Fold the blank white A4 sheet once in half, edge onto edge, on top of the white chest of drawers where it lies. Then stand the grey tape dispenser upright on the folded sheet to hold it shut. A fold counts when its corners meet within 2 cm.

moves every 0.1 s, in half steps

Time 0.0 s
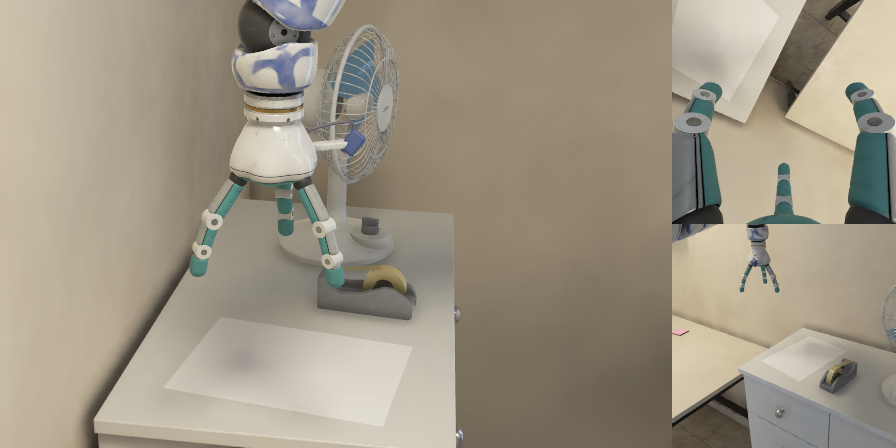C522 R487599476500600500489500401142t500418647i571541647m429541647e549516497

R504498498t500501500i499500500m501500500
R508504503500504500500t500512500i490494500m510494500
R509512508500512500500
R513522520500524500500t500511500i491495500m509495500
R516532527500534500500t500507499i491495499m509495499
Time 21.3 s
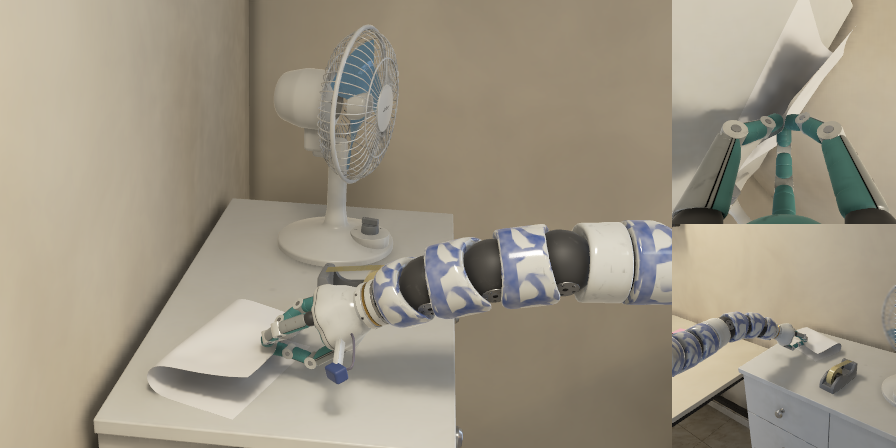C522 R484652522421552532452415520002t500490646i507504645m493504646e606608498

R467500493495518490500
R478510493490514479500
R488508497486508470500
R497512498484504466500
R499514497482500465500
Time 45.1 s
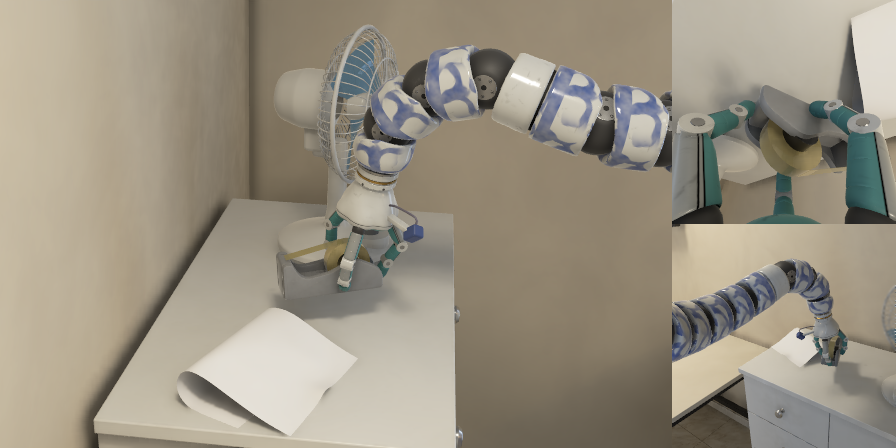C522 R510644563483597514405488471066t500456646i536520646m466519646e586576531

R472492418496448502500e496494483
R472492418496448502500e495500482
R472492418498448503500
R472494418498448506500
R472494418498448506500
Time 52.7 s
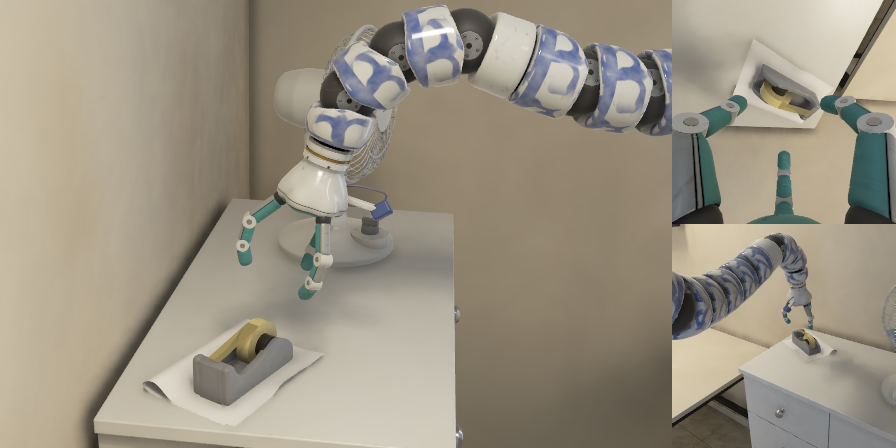C522 R488626524470595495453481414092t500445647i547527646m453527647e576562527

R504498498
hold
hold
hold
hold
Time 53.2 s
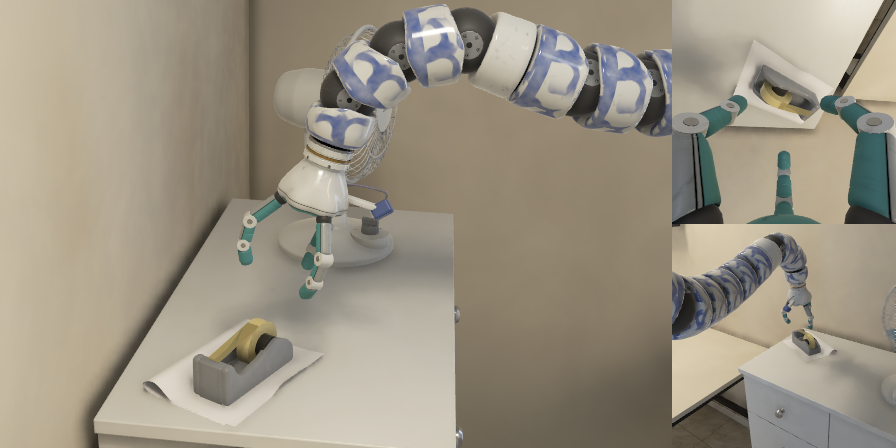C522 R488626524471595496453481414092t500445647i547527646m453527647e576562526

R502498497
hold
hold
hold
hold
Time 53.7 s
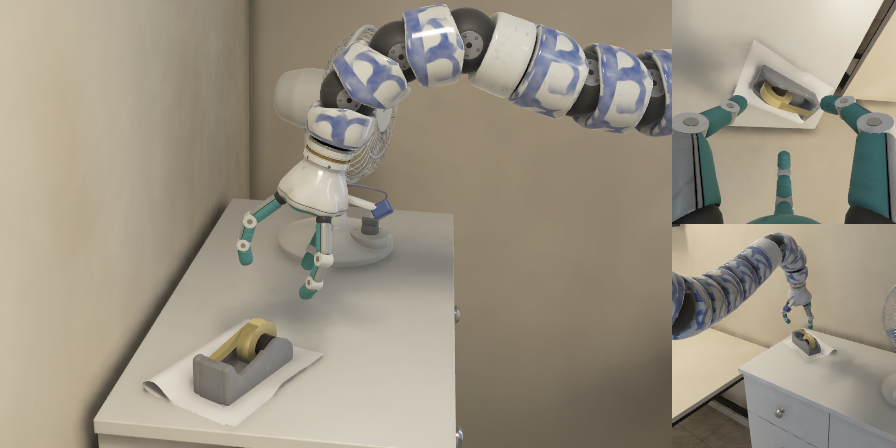C522 R488626524471595496453481414092t500445647i547527646m453527647e576562526

done
